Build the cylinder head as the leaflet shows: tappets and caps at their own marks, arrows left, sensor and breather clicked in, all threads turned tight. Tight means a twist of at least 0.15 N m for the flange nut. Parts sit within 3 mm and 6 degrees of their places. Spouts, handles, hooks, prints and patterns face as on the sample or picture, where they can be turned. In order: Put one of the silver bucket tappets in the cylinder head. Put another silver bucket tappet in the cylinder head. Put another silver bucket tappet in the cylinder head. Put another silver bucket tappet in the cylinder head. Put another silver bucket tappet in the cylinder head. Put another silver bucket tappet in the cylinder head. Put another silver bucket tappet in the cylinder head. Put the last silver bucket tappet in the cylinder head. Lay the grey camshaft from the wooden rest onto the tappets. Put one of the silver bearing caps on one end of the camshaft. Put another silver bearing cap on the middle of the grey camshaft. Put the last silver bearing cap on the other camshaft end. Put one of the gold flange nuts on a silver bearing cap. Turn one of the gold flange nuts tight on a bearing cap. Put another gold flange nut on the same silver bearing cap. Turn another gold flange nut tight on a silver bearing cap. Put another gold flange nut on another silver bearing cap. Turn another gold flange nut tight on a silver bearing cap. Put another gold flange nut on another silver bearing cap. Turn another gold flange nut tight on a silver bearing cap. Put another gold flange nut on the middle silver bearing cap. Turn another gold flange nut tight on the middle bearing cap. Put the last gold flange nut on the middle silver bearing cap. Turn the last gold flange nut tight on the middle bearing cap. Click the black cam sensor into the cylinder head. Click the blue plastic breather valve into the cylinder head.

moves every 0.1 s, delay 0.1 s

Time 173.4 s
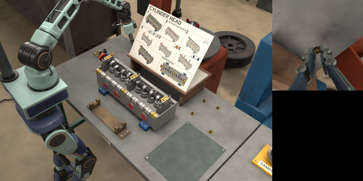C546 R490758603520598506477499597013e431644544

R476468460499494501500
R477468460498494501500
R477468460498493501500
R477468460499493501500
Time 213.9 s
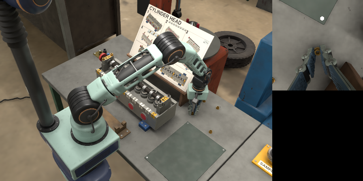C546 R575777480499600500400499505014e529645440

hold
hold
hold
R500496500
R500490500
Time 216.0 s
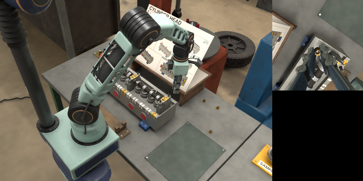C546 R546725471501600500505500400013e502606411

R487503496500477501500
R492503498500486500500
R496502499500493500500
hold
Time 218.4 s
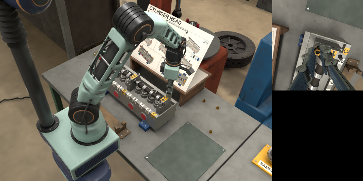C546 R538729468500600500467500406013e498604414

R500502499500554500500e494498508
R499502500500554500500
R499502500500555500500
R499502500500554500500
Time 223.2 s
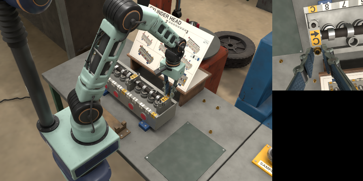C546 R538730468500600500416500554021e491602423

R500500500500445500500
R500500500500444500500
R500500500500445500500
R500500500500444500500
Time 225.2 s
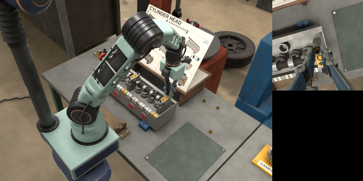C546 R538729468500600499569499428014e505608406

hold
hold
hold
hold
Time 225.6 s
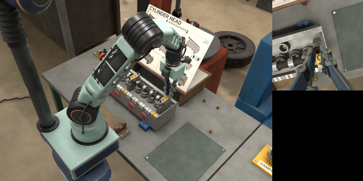C546 R538729468500600499569499428013e505608406

R500500500500520500500
R500500500500540500500
R500500500500550500500
R500500500500553500500
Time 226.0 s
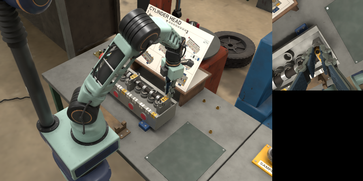C546 R538729468500600499537499407013e503607408

R500500500500556500500
R500500500500555500500
R500500500500556500500
R500500500500556500500
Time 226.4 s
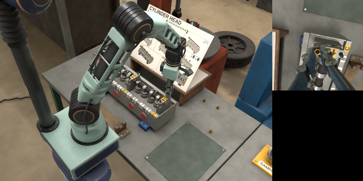C546 R538729468500600500457499410013e498604414

R500500500500556500500
R500500500500555500500
R500500500500556500500
R500500500500555500500
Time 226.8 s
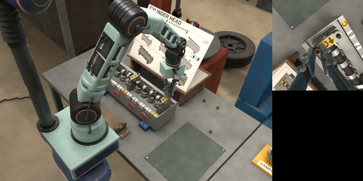C546 R538729468500600500404500471013e494603419

R500500500500555500500
R500500500500555500500
R500500500500556500500
R500500500500556500500e496500506
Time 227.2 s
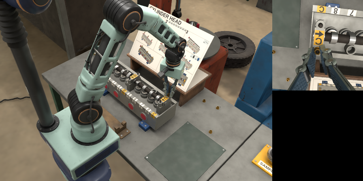C546 R538729468500600500414500551013e491602423

R500500500500555500500
R500500500500555500500
R500500500500555500500
R500500500500555500500
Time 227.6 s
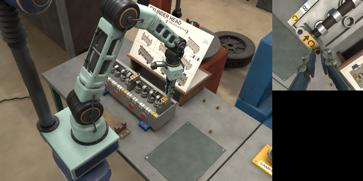C546 R538729468500600500469500595013e488602426

R500500500500555500500
R500500500500556500500
R500500500500556500500
R500500500500556500500
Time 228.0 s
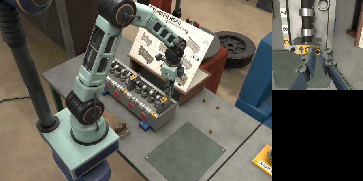C546 R538729468500600500549500587013e485602429

R500500500500556500500
R500500500500556499500
R500500500500555499500
R500500500500555500500
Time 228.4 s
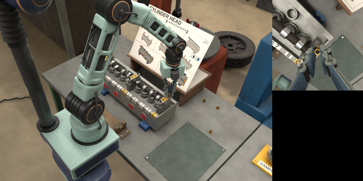C546 R538730468500600500599500512013e483602433

R500500500500556499500e495501507
R500500500500553499500
R500500500500540500500
R500500500500524500510
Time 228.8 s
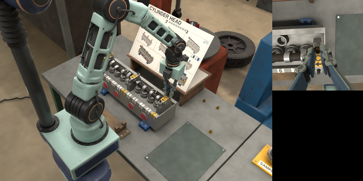C546 R538730468500600500579500438013e480602436

R500500500500511500508
hold
hold
R500500500500496500500
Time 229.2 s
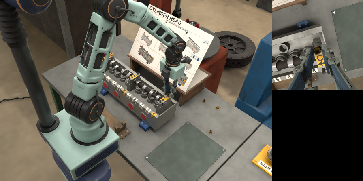C546 R538730468499600500568500427021e479603437

R500500500500480500500
R500500500500462500500
R500500500500451500500
R500500500500447500500
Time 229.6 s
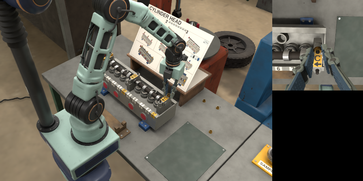C546 R538730468500600500591500458021e480602436

R500500500500445500500
R500500500500444500500
R500500500499444501500
R500500500499445501500
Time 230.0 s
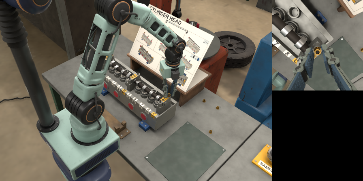C546 R538730468500600500596500529021e483602432

R500500500500444500500
R500500500501444500500
R500500500500445501500
R500500500500444501500
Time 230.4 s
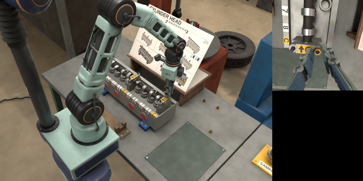C546 R538730468500600500534500594021e485602429

R500500500500445500500
R500500499500445500500
R500500500500444500500
R500500500500444500500
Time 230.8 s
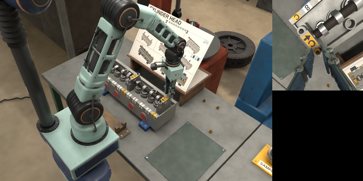C546 R538730468500600500464500593021e488602426

R500500500500444500500
R500500500500445500500e509502489
R500500500500445500500
R500500500500445500500
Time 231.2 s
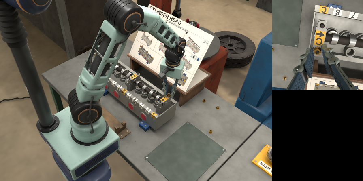C546 R538730468500600500404500526021e491602422

R500500500500444500500
R500500500500445500500
R500500500500445500500
R500500500500445500500
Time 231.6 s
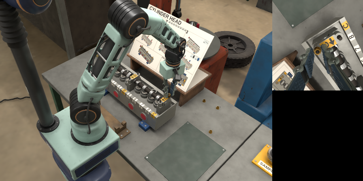C546 R538729468500600500415500447021e494603418

R500500500500444500500
R500500500500444500500
R500500500500445500500
R500500500500445500500
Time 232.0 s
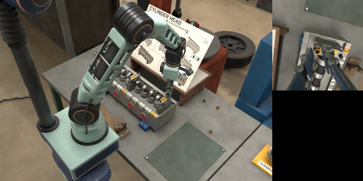C546 R538730468500600500483500402021e498604413

R500500500500445500500
R500500500500448500500
R500500500500461500500
R500500500500476500500
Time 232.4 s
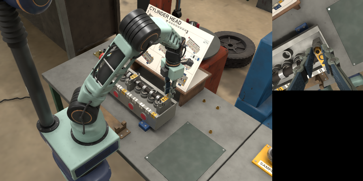C546 R538729468500600499557499418021e503607408

R500500500500489500500
R500501500
hold
R500500500500500500479
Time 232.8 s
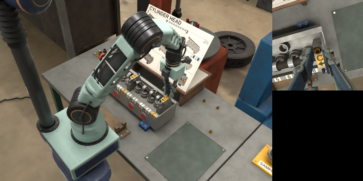C546 R538730468500600499569499427021e505608407

hold
hold
hold
hold
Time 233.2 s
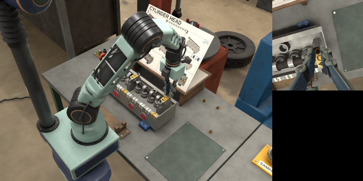C546 R538730468500600499569499428013e505608407

hold
hold
hold
R500500500500520500500
R500500500500540500500
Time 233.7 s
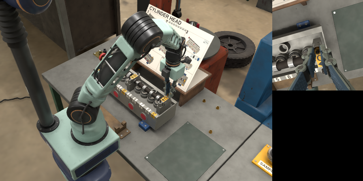C546 R538730468500600499569499427013e505608407

R500500500500550500500
R500500500500553500500
R500500500500555500500
R500500500500556500500
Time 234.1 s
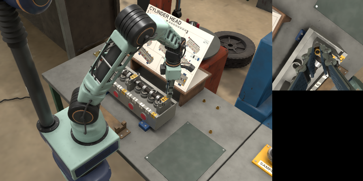C546 R538730468500600499497499400013e500605412

R500500500500555500500
R500500500500555500500
R500500500500555500500e494498508
R500500500500555500500
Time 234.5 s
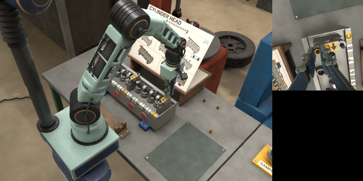C546 R538730468500600500424500435013e496603417

R500500500500556500500
R500500500500555500500
R500500500500556500500
R500500500500555500500
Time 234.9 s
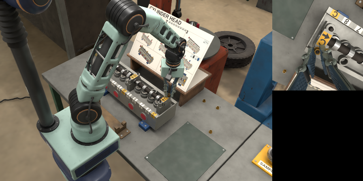C546 R538730468500600500401500512013e493603420

R500500500500555500500
R500500500500556500500
R500500500500556500500
R500500500500556500500
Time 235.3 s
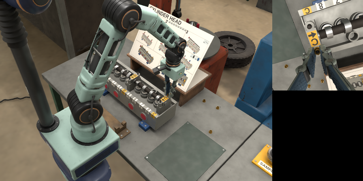C546 R538730468500600500442500581013e489602424

R500500500499555500500
R500500500500555500500
R500500500500556500500
R500500500500555500500
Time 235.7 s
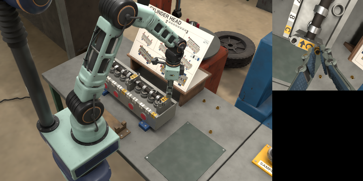C546 R538730468499600500511500599013e487602428

R500500500500555499500
R500500500500555499500e495500506
R500500500500556500500
R500500500500555500500
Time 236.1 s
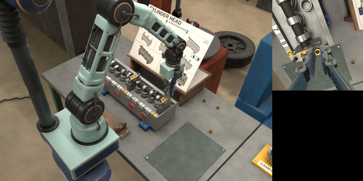C546 R538730468500600500586500551013e484602431

R500500500500555499500
R500500500500556499500
R500500500500555499500
R500500500500553499500
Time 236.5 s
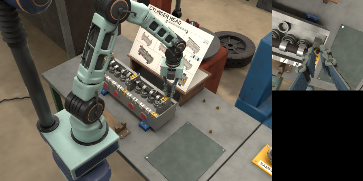C546 R538730468500600500598500481013e481602435

R500500500500539499500
R500500500500525500510
R500500500500512500508
hold
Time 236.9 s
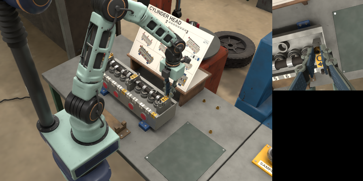C546 R538730468500600500570500428019e479603438

R500500500500501500500
R500500500500498500500
R500500500500484500500
R500500500500470500500
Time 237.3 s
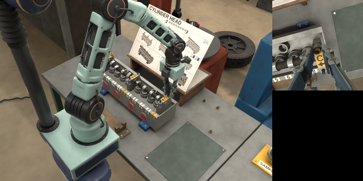C546 R538730468500600500572500430021e479603438

R500500499499461500500
R500500499499457501500
R500500500500456501500
R500500501500458500500
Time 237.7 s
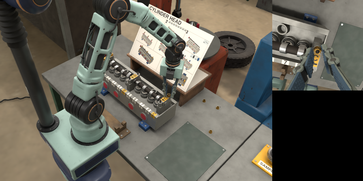C546 R538730468500600499598500482021e481602436

R500500500500468500500
R500500500500481500500
R500500500500491500500
hold
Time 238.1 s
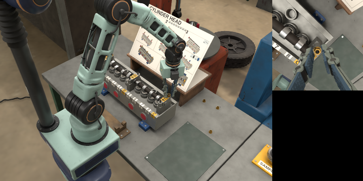C546 R538730468500600499597500522021e482602434

hold
R500500500500501500479
hold
hold
R500500500
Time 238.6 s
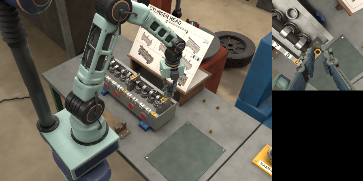C546 R538730468500600499597500523015e482602434

hold
hold
hold
hold
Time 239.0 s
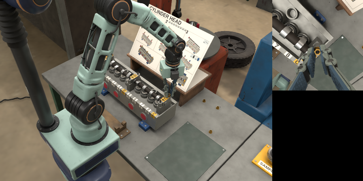C546 R538730468500600499597500523013e482602434

R500500500500510500500
R500500500500519500500e501500500
R500500500500519500500
R500500500500513500500
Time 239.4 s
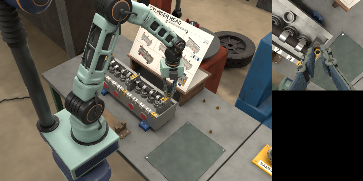C546 R538730468500600499600500508014e482602434

R500500500500507500500
hold
hold
R500500500500501500511
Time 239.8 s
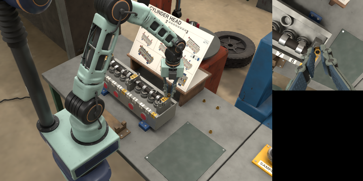C546 R538730468500600499600500500015e482602434

hold
hold
hold
R500499500
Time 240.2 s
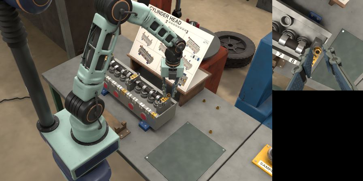C546 R538730468500600499600500499026e482602434

R501493500
R502486499501498501500
R505479498501494501500
R510477497500488500500
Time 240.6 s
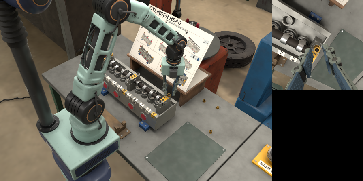C546 R538726468499600500600501501026e481601433

R519486494500479500500
R527500491500471500500
R535514489500464500500
R537524488500459500500
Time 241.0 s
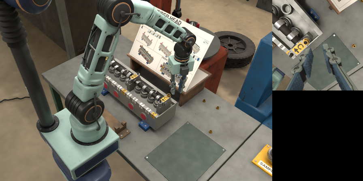C546 R546721466500600500596500529026e484601430

R538532487500458500500
R538537487500457500500
R538538487500458499500
R537538488501458499500
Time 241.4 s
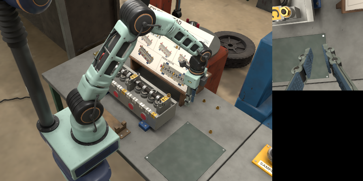C546 R562734461499600499561501579026e501610432

R537539488501458499500
R537539487501459499500
R537539487500459499500
R536538488500460499500
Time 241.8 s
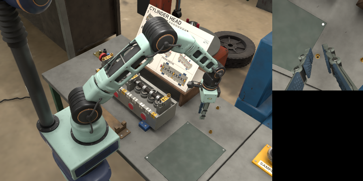C546 R580753455499600500496500600026e519624429

R530535491501466499500
R524532493501473499500
R515523495500482499500
R508514498500490499500
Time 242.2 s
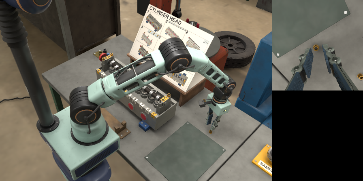C546 R592766451499600500454499589026e532640424

R503506499
hold
hold
hold
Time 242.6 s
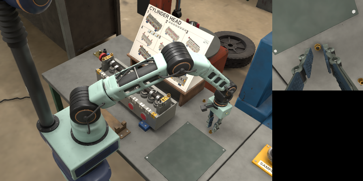C546 R594770450499600500447499584026e534643423

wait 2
R500503500
R501506500500499500500
R501509500
R501510500500499500500
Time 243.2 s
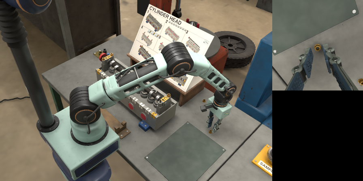C546 R594771450500600500446499584026e534644423

R500510500
R500509500
R500507500
R500505500
